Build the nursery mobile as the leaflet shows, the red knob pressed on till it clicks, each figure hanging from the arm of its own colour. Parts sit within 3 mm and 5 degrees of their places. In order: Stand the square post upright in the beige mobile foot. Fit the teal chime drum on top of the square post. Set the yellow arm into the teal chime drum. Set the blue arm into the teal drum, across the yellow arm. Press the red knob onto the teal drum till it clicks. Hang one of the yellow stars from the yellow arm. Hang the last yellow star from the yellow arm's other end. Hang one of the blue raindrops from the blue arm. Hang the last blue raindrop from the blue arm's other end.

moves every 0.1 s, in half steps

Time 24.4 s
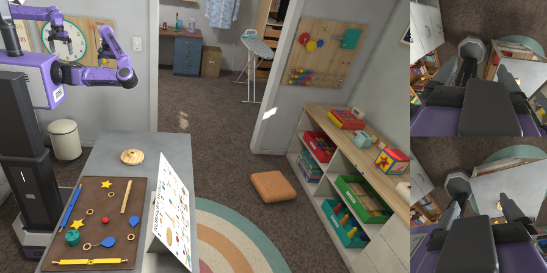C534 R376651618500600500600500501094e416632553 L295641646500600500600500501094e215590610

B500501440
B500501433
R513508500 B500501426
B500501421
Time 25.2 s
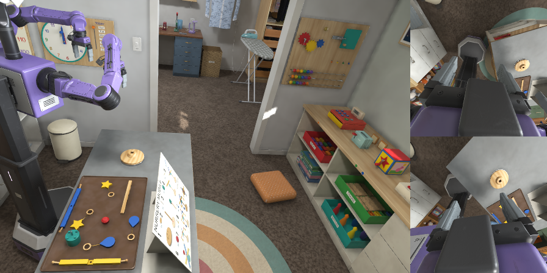C534 R398650569501600501591500459094e411632500 L337640628500600501591500459094e251591631

R507506523 B501501409
B501501409
B501501411
B500501412
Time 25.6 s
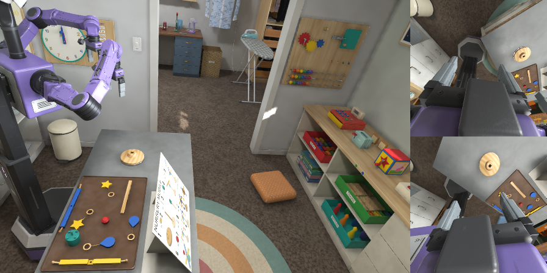C534 R402650544500600499579499438094e398632471 L357641616500600500579500439094e274591636

B500501413
B500501419
B501501426
B501501431
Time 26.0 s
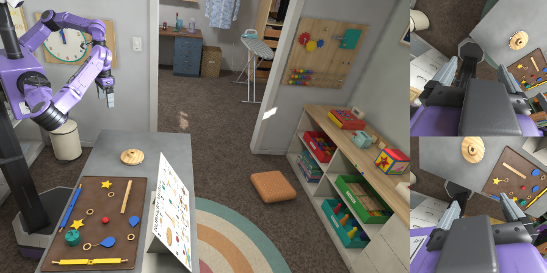C534 R402651516500600500563500422094e378632446 L373642596500600500563500423094e299592633

R503508501 B501502438
L490496503 B501502446
L494498506 B500502454
B500502462
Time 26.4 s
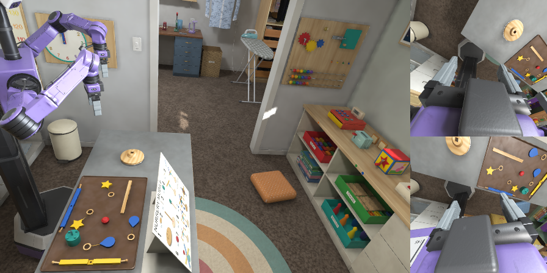C534 R395650497501600500551500414094e364633433 L378641581501600500551500414094e313592630

B501502470
B501502480
R505500517 B501502488
L500502513
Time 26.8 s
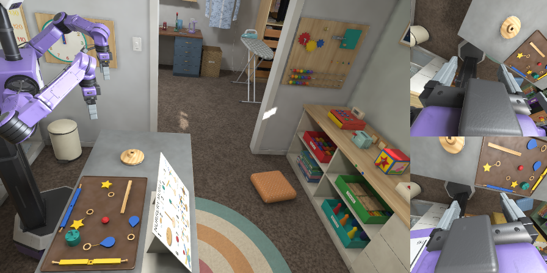C534 R394651493500600500546500411094e360633429 L381641578500600500547500412094e318592630

hold
R505502496
hold
hold
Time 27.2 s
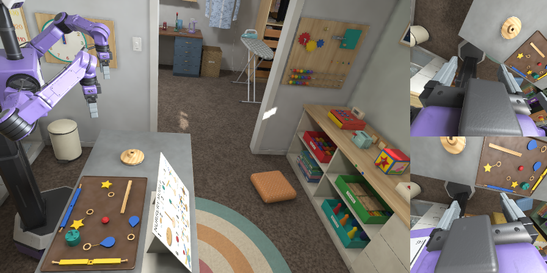C534 R394650495500600499547499412094e359633429 L381641579500600500547500412094e318592629

hold
hold
hold
hold
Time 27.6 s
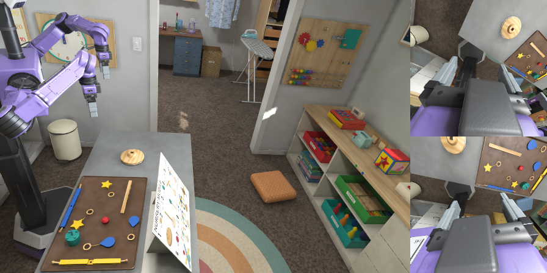C534 R394650495500600499547499412094e356632428 L381641579500600500547500412094e319592628

hold
R505512490
R503514491
hold
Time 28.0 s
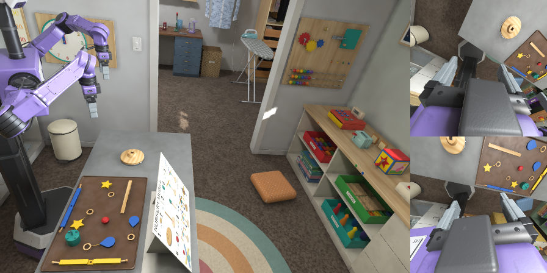C534 R394650494500600500547500412094e354632427 L381641578500600500547500412094e319592627

R502510487 L505502494 B500500500
R508518487498496501500
R512532486496490501500
R522558485490480501500
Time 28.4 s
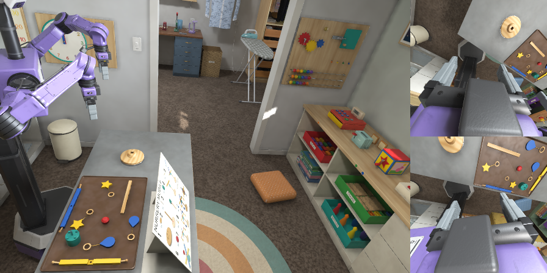C534 R394652492500600499549499413094e353633426 L380641577500600500547500412094e319592627

R532584482484472501460
R543608476475462501460
R552626473471456503460
R558636470470454505470
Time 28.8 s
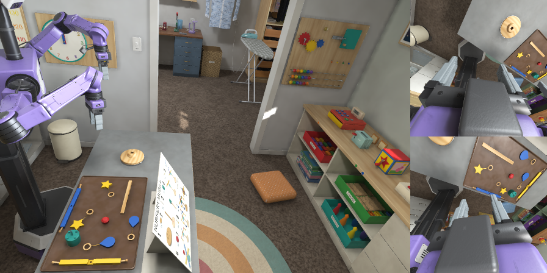C534 R400667487500599487565490424054e356634427 L380641577500600500547500412094e319592628

R563642468469452508500
R567644467469452508500
R571646465468452510500
R575646464468452512500
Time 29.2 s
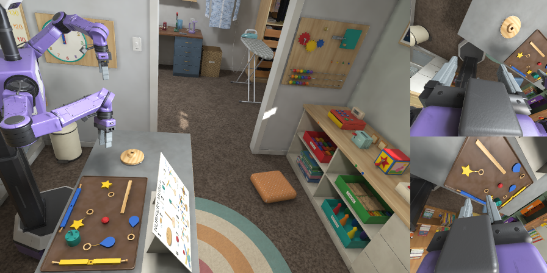C534 R409689481500596471582483445034e363637431 L381641577500600500547500412094e318592630

R575646460469454514500
R576648454467452516500
R576648449465452517500
R575648445465450521500
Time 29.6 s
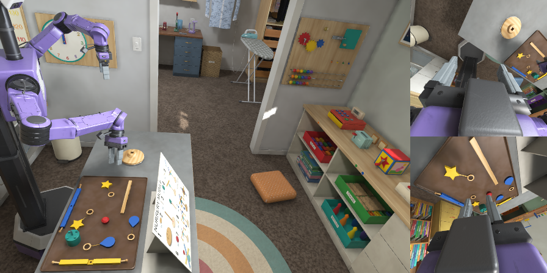C534 R420711476501589454594484470034e371642436 L381641579500600500547500412094e318592630

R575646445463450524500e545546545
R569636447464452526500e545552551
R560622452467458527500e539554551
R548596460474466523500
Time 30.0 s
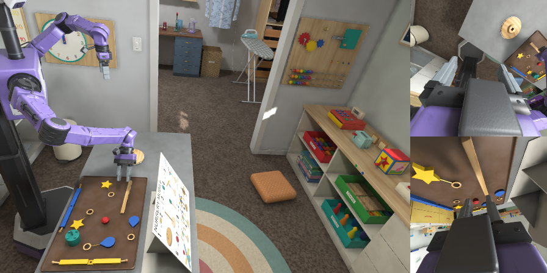C534 R430730469502579439600495496034e380650445 L381641579500600500547500412094e319592628

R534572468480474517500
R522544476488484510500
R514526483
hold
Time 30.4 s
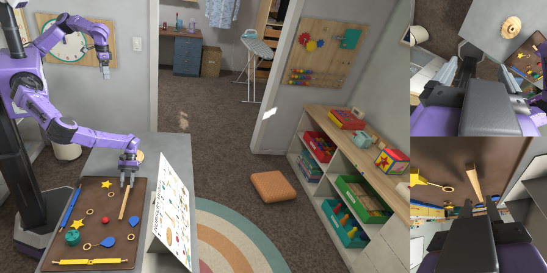C534 R433736467503574433600501506034e382655449 L381641579500600499547499412094e319591626

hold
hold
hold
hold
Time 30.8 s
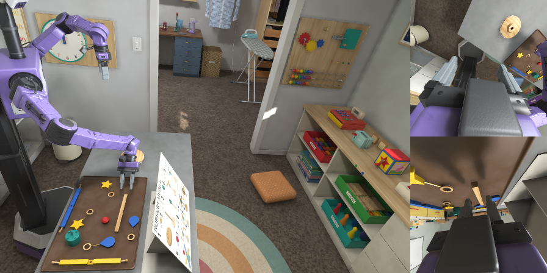C534 R433737465503575434600501506034e382655449 L380641577500600500547500412094e319591625

hold
hold
R503506491498500501500
R504506472496500499500
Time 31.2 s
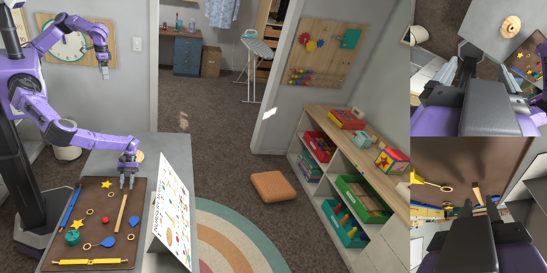C534 R433737465503575433600501506034e382655450 L380641577500600500547500412094e319592627

R504506444490500501500
R503506422485502500500
R505506408483502499500
R504506405483500499500
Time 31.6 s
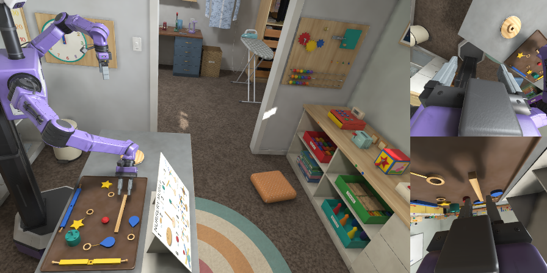C534 R433737454503569428600501505034e381654448 L381641578500600500547500412094e319592627

R504506419485500498500
R504506438489500499500
R505506461
R504506480496500501500
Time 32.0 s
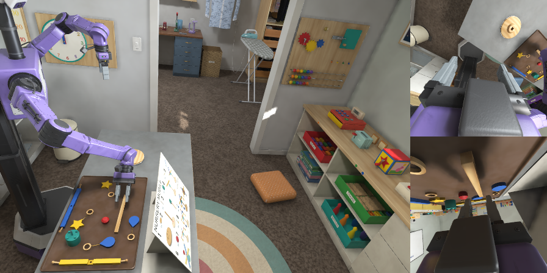C534 R433737444504565424600500505034e379653445 L381641578500600500547500412094e319592627

hold
hold
R504506499500500500500
hold
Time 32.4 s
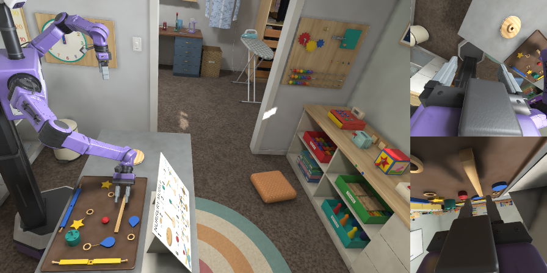C534 R433737444504565424600501505034e379653445 L380641577500600500547500412094e319592627

R504506501
hold
hold
hold
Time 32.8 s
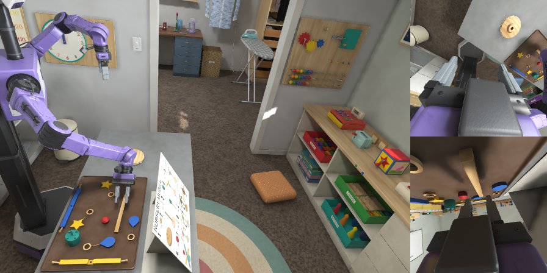C534 R433737444504565424600500505034e379653446 L380641577500600500547500412094e319592628

R505504496
R504504492
R504504486
R505504484
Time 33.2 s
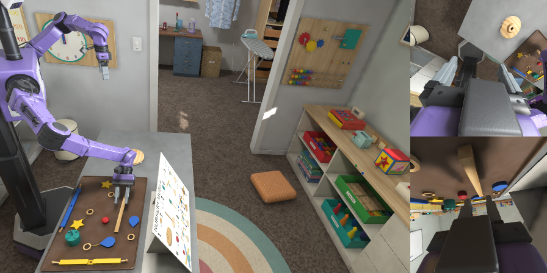C534 R433737442504565424600500505034e380653446 L381641577500600500547500412094e318592629

R506504486
R505504488
hold
hold
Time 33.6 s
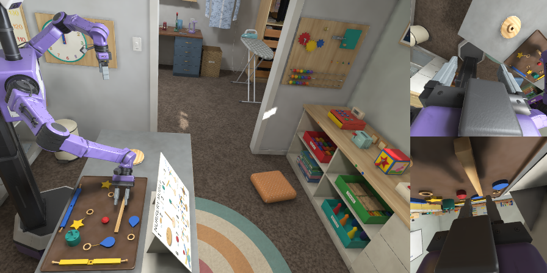C534 R433737440504565424600500505034e379653445 L381641577500600500547500412094e318592630

hold
hold
hold
hold
hold
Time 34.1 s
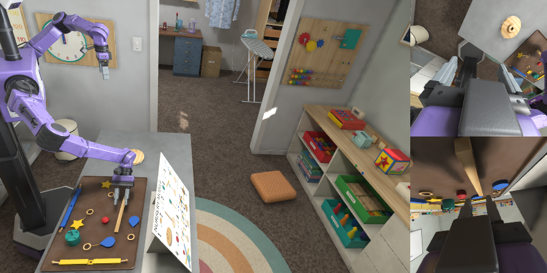C534 R433737440504565424600500505034e379653445 L381641578500600500547500412094e318592630

R505512496
R506520494498498501500
R507534489
R508546485
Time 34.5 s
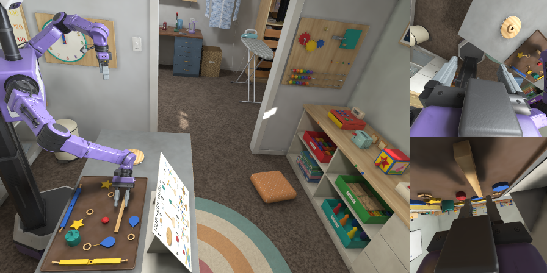C534 R434740440504564423600501506034e380654446 L381641578500600500547500412094e318592630

R509550481e492512494
R507550477
R506540479
R505530484
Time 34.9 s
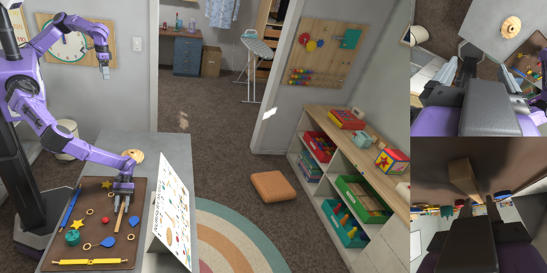C534 R434746437504564423600501506034e380657448 L381641578500600500547500412094e318592630

R503520491
hold
hold
R505506496498500501466
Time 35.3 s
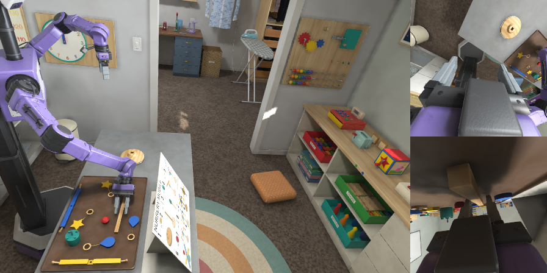C534 R434747436504564423600501506033e380658448 L381641578500600500547500412094e318592629

hold
hold
R504506499500500500500
hold
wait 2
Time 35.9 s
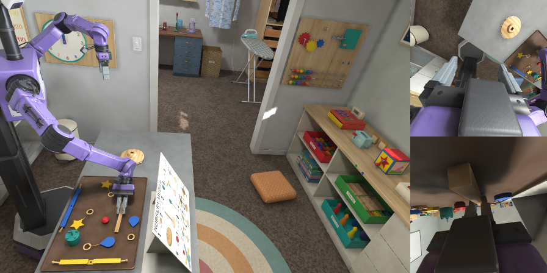C534 R434747436504564423600500506015e380658448 L381641578500600500547500412094e318592629

R503498497
R503488497
R503472497503500501500
R503458501507500502500
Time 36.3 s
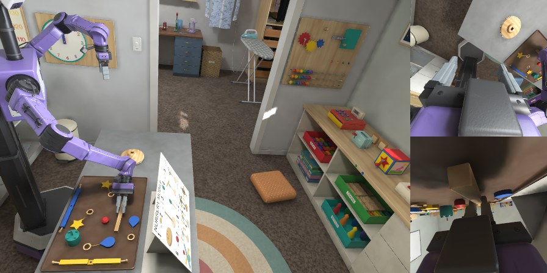C534 R434744436505564423600501506015e380657447 L381641578500600500547500412094e318592629

R500446519516502503500
R497440543528502504500
R494444581545502505500
R489450614559500507500
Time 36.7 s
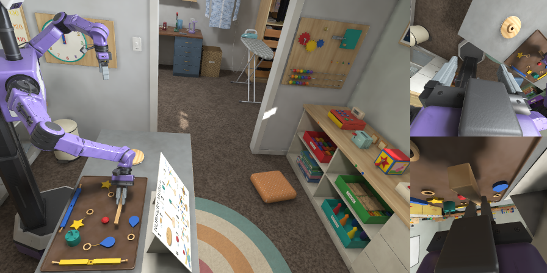C534 R433735443503575434600501506015e376650442 L381641577500600500547500412094e318592629

R487456648569500508500
R484456670576500508500
R482456686578500507500
R483456694578500507500
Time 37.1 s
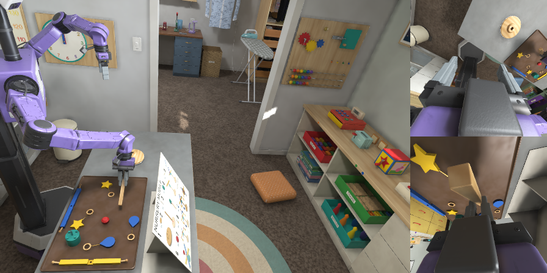C534 R430728467500595468600502507015e374645438 L381641577500600500547500412094e318593630

R482456698576500508500
R482454698576498508500
R481454696576498508500
R481452694578498507500
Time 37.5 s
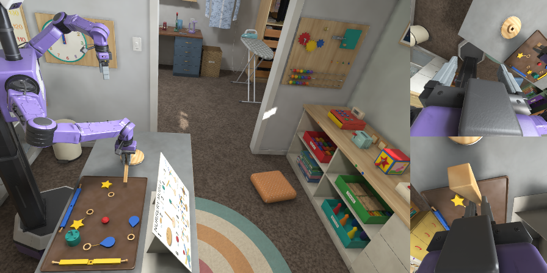C534 R427721498497600506600502509015e374644439 L381641578500600500547500412094e318593630

R481452690580500507500
R483450681581500506500e492504494 Le487490506
R485454662579502505500
R488458636573500505500
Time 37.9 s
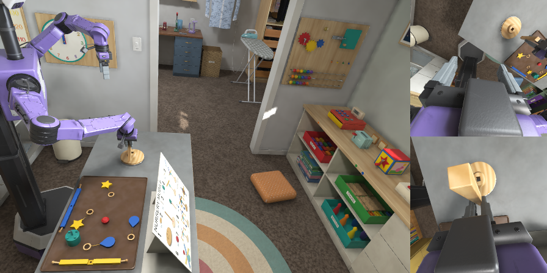C534 R424713526494589545600502510015e375645440 L381641579500600500547500412094e318592629

R493468599558500503500
R497478564543500503500
R499490532
R502498508515502502500
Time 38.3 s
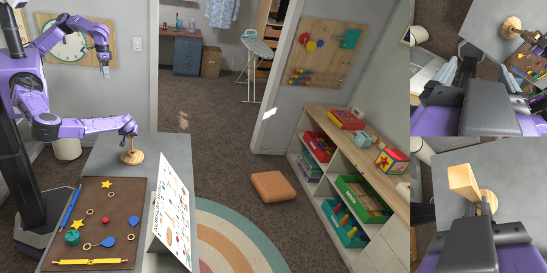C534 R422709538493578563599501510015e375645439 L381641580500600499547499412094e319592626

hold
hold
hold
hold
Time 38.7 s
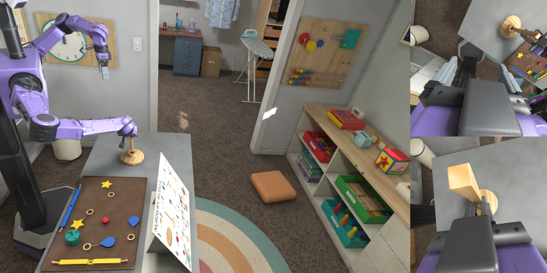C534 R422709537494576565600500509015e374645439 L380641577500600500547500412094e320592625

hold
hold
hold
hold
